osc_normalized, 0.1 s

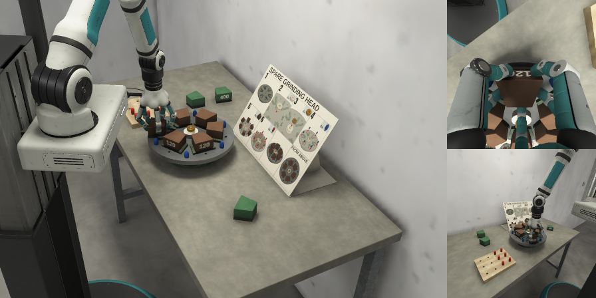R 202 424 113, 0 -1 -100, 82 58 0, 55, tips 0 -36 145, 35 -11 146, 18 26 145, -23 32 146, -37 -11 146. Base. Camera 489 -1056 1082, -3 81 -58, 100 4 2

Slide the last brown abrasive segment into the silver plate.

[0.029, 0.000, 0.000, 0.000, 0.000, 0.000, 0.49, 0.000, 0.000, 0.000, 0.000, 0.000, 0.000, 0.000, 0.000, 0.000, 0.000, 0.000, 0.000, 0.000, 0.000, 0.000, 0.000, 0.000, 0.000]
